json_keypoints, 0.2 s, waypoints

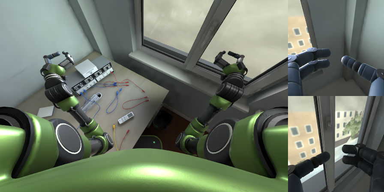R 545 -437 1309, 99 10 13, -9 99 -11, 21, tips 0 -20 130, 12 19 131, -12 18 130. L 541 434 1310, 99 -9 13, 8 99 11, 20, tips 0 19 129, 12 -18 131, -12 -18 131. Base. Head 0 62. Camera 97 0 1655, 47 0 -88, 0 -100 0
{"right": {"points": [426.6, -448.5, 1293.7, 546.8, -457.0, 1311.4, 543.3, -416.2, 1307.0], "thumb": [0.0, -19.6, 129.8], "index": [11.5, 19.1, 130.5], "middle": [-11.5, 18.2, 130.4]}, "left": {"points": [422.4, 445.4, 1294.1, 542.4, 453.9, 1312.4, 539.2, 414.4, 1308.0], "thumb": [0.0, 18.9, 129.2], "index": [11.5, -18.0, 130.8], "middle": [-11.5, -18.2, 130.8]}, "base": [0.0, 0.0, 0.000], "head": [-0.001, 1.081]}

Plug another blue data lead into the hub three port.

{"right": {"points": [426.6, -448.5, 1293.6, 546.7, -456.9, 1311.5, 543.2, -416.4, 1307.1], "thumb": [0.0, -19.4, 129.7], "index": [11.5, 19.0, 130.4], "middle": [-11.5, 18.9, 130.5]}, "left": {"points": [431.9, 438.3, 1277.7, 553.4, 448.3, 1284.4, 549.0, 403.9, 1280.6], "thumb": [0.0, 21.9, 129.2], "index": [11.5, -20.0, 130.9], "middle": [-11.5, -20.2, 130.8]}, "head": [-0.002, 1.081]}
